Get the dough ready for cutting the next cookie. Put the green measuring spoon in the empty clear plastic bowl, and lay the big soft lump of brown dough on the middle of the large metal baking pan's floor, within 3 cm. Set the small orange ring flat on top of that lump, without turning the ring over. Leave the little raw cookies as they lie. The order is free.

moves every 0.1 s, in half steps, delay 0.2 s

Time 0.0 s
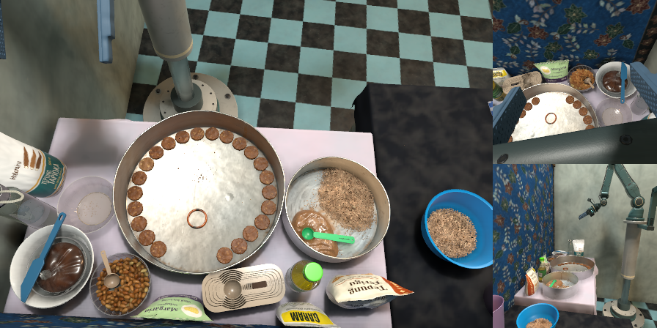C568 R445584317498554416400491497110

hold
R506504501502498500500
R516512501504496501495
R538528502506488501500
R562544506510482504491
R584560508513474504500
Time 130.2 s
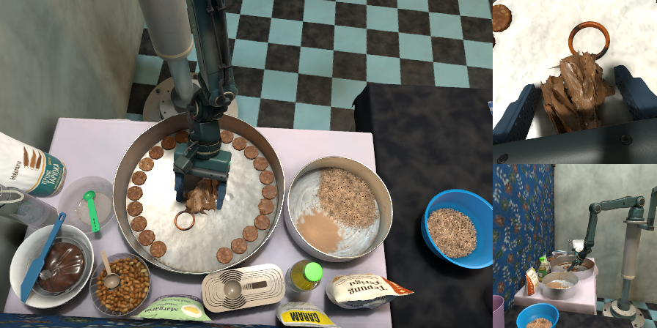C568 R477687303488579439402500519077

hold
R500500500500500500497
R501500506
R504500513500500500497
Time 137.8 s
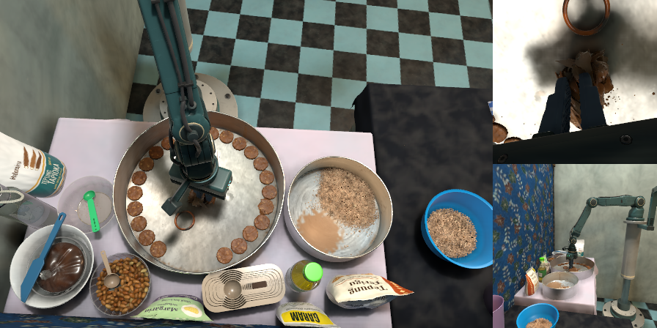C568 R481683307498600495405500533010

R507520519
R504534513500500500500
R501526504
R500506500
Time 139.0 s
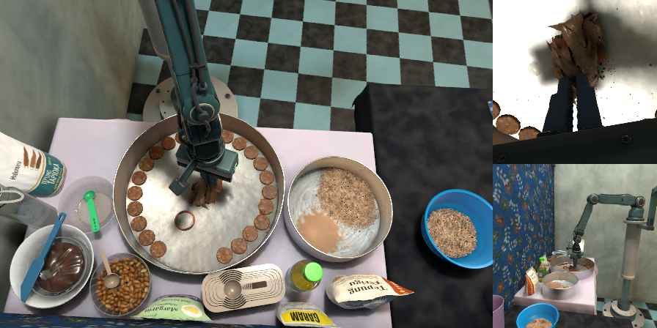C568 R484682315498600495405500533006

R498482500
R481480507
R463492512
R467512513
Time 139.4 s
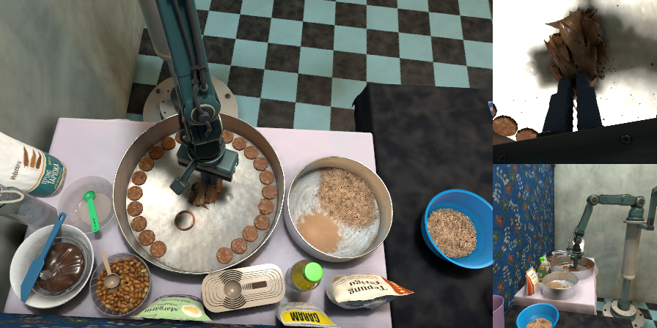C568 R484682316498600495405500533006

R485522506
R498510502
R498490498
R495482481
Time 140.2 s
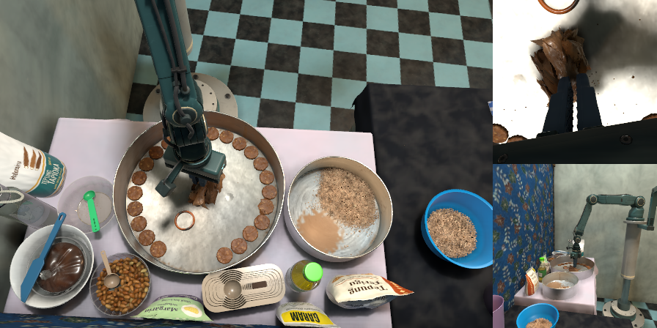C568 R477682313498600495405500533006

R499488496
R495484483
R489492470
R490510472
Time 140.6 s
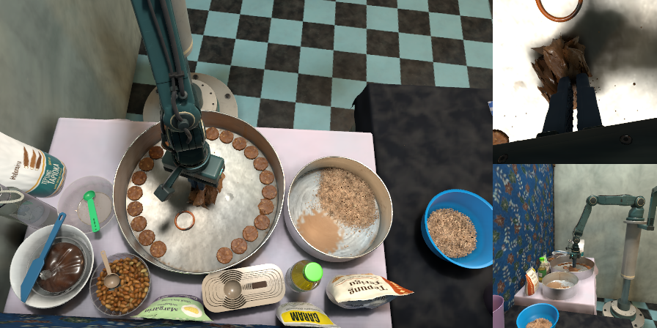C568 R477683312498600495405500533006

R496520487
R500520498
hold
hold
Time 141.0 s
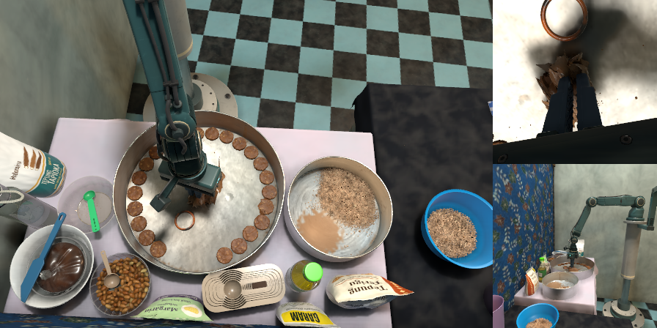C568 R476684308498600495405500533006

hold
hold
hold
R500488500
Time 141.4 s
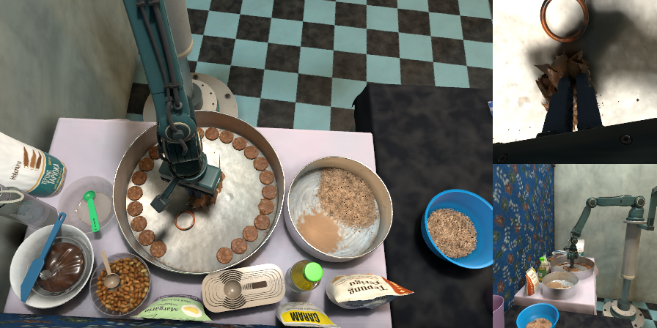C568 R476685308498600495405500533006

R498474500498500502509
R494458489489504506500
R489452478478508512523
R487460467466512519500
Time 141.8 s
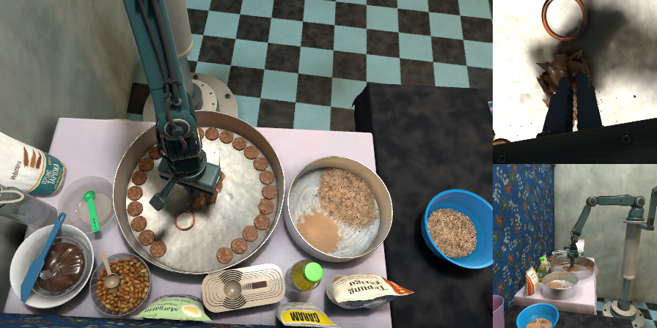C568 R475682308498600494405500533006

R484476461460514522525
R481488458456516523500
R479490458454516523512
R482488463456514521500
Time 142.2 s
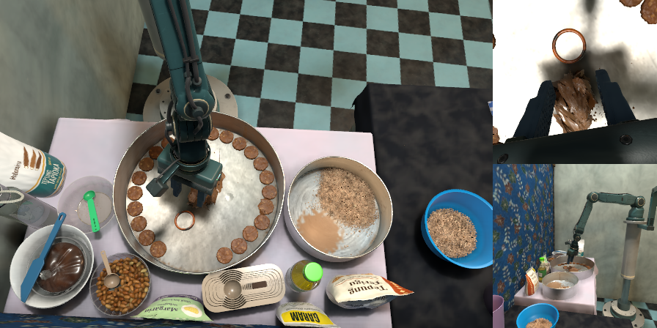C568 R473675302485595473409497541044

R484488465459512517504
R489490472469508513500
R493496483478506509500
R497498491
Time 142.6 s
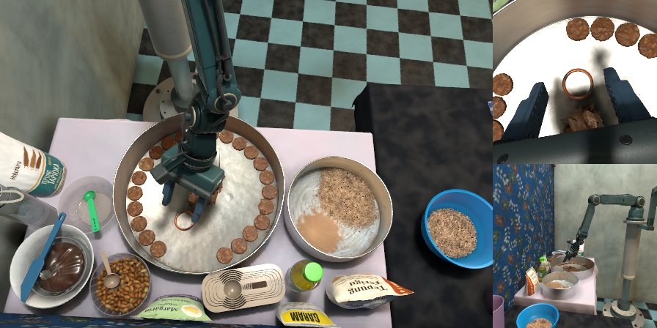C568 R469673294471581449413499549060

hold
hold
hold
R500508500
R500520500
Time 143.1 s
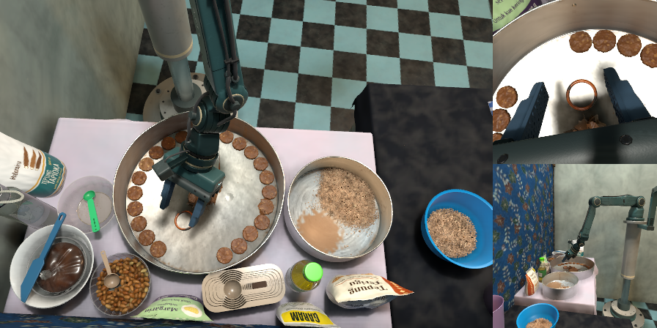C568 R469673293468577445414501551060

R498540498
R498554498
R498556498
R500550500500498500500
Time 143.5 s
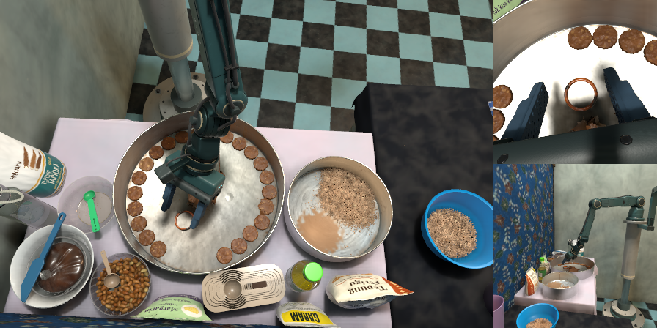C568 R469678292468577445414500551060

R500536500
R500526500
R500514500
hold
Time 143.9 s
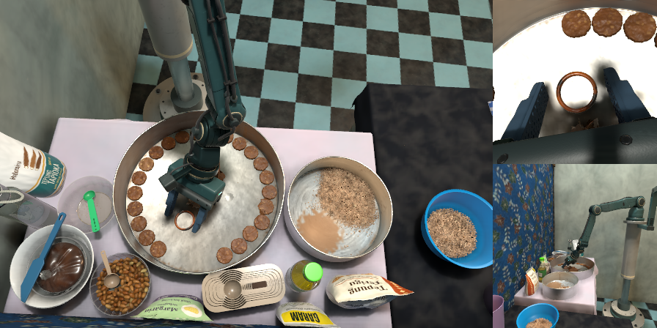C568 R468686292468577445414500550060

hold
R500500500500500500496
hold
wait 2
R500500500500500500496
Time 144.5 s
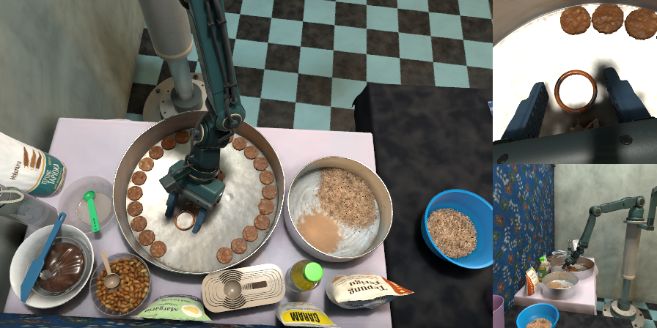C568 R468688292468577445414500550060

hold
R500500500500500500496
hold
R500500500500500500496
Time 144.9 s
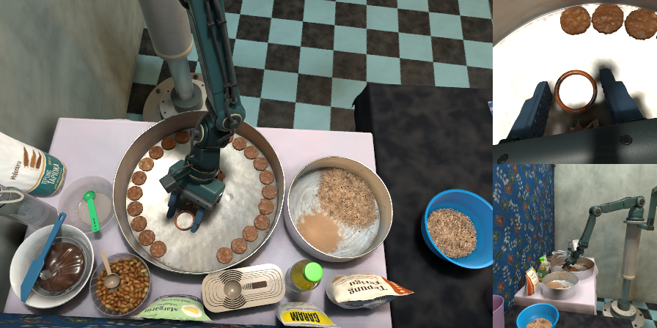C568 R468688292468577445414500550052

hold
R500500500500500500496
hold
R500498500
R500488500
R500472500
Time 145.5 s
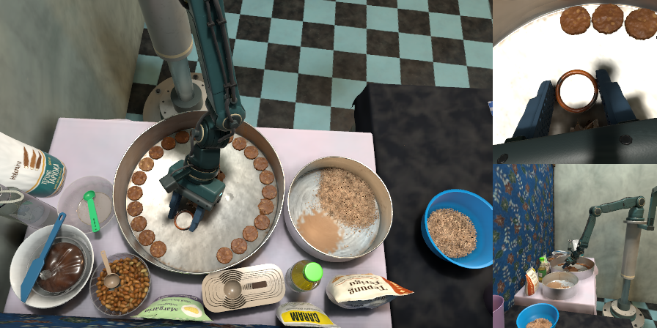C568 R468688292468577445414500550044

R500452500
R500438498
R500442498
R500458500
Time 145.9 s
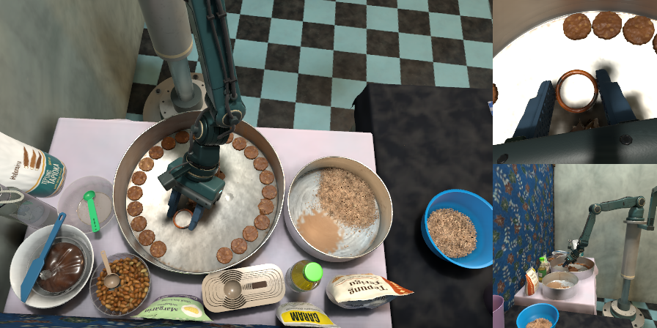C568 R468683292468577444414500550044

R500476500
hold
hold
hold
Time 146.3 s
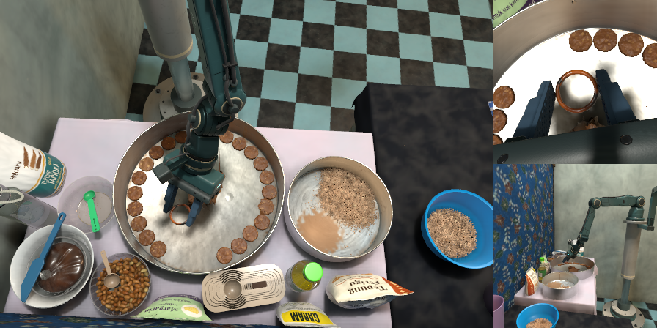C568 R468674292468577445414500550044

R506502511500498500500
R514502525500496500500
R529502547500490500500
R540504563500486500500
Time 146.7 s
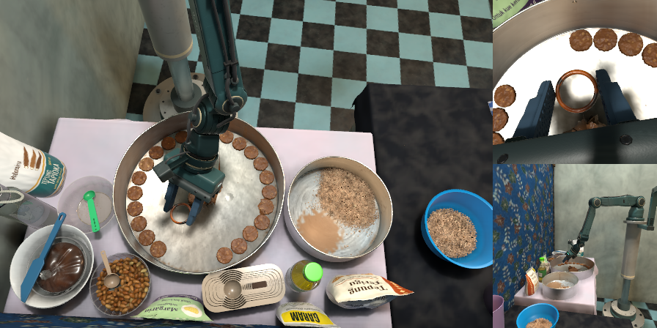C568 R469674293468577444413500550044

R545510572500484500500
R543518568500486500500
R529528547500490500500
R512534522
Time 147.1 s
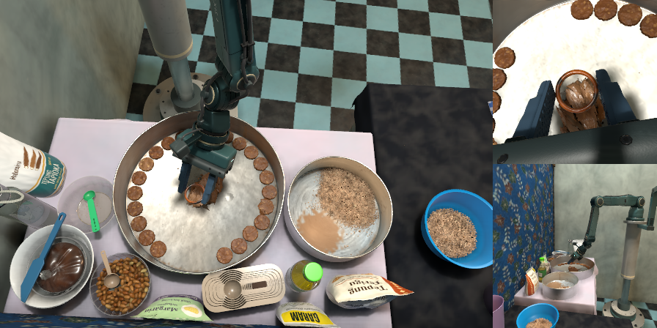C568 R476675305474577442409500542044

R503532505
R500528500500500500510
R500516500
hold
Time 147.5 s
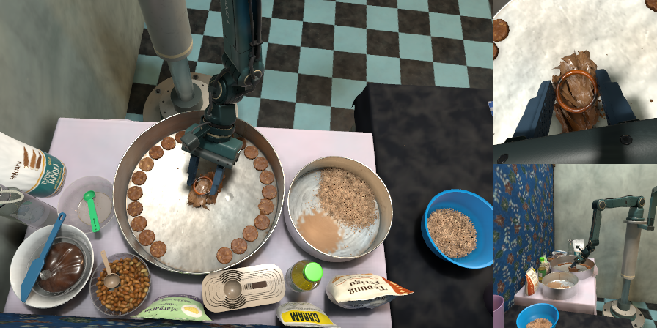C568 R479681310475577441408500539044

hold
R500500500
hold
hold
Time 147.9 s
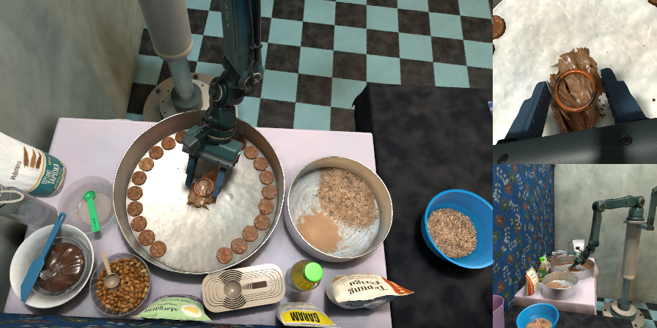C568 R479682310475577441408500539054

hold
hold
hold
R500486500
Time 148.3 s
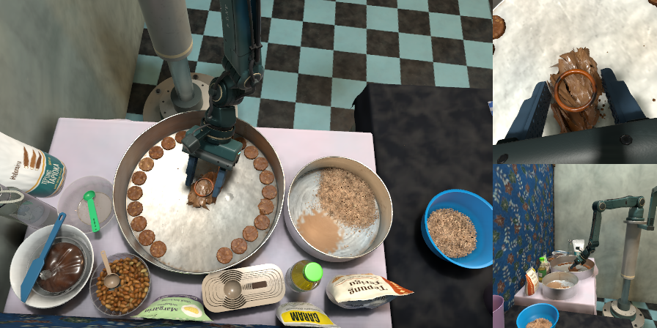C568 R479682310475577441408500539054

R500470500500500500506
R501444504
R505422509500500500520
R509398518
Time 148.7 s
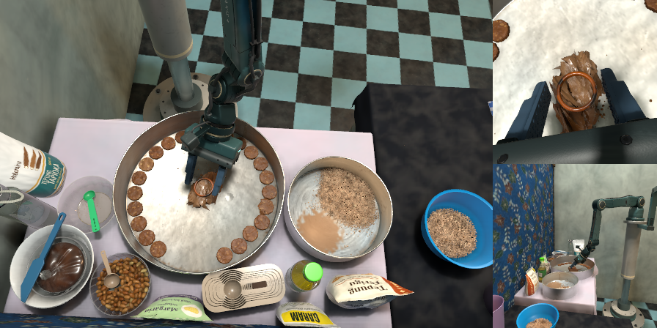C568 R479679310475577441408500539054

R511386522500500500513
R510388526
R510396524500500502504
R507424517
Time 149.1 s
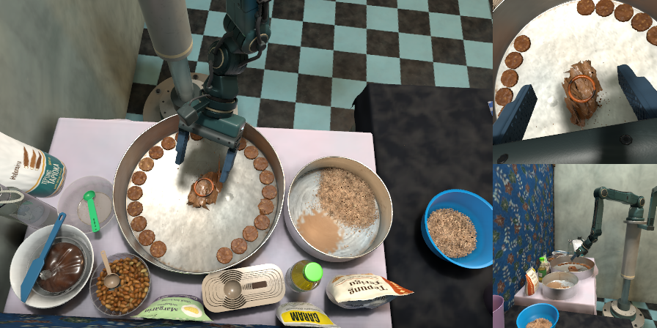C568 R481659313476577440408501539086

R506448511
R501476504
hold
hold
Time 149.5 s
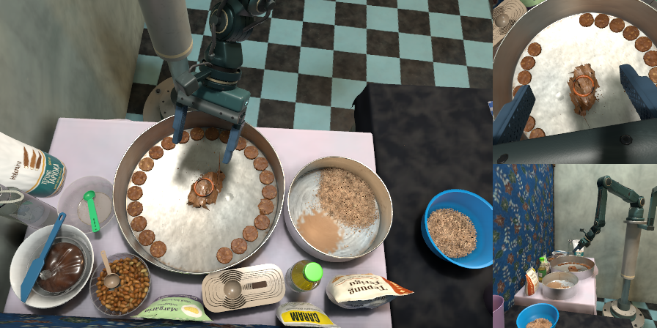C568 R482645317475576440408500539090

R500500500
hold
hold
hold
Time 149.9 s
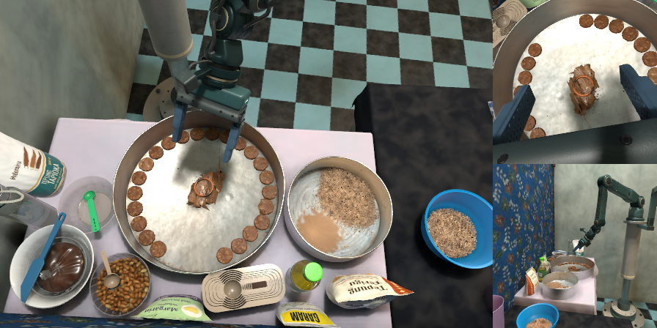C568 R482645317475576440408500539090

hold
hold
hold
hold
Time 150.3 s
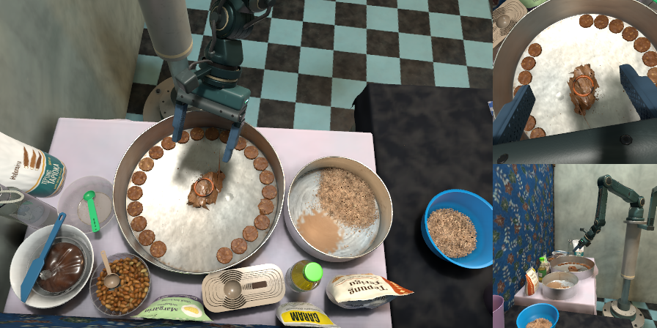C568 R482645317475576440408500539090

done
